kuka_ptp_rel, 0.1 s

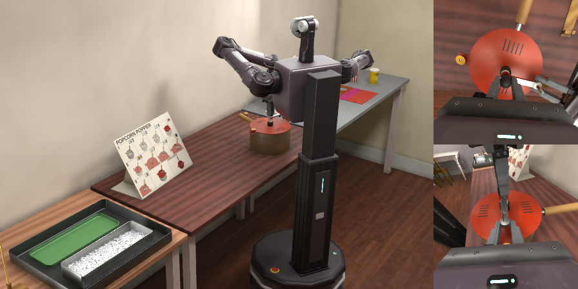R joints 90 61 -122 117 -21 36 -136, 341 -54 942, -25 85 -47, 96 28 0, 21. L joints 115 18 -108 128 -68 12 47, 315 33 983, 0 0 -100, 48 -88 0, 24. Torso joints 751. Base. Camera -2175 1415 2146, 83 -36 -43, -39 -92 0

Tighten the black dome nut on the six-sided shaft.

R: PTP_REL {A1 0.41, A2 0.05, A3 0.04, A4 0.39, A5 -0.48, A6 -0.60, A7 0.13}
R: GRIP(0.0)
L: GRIP(0.0)
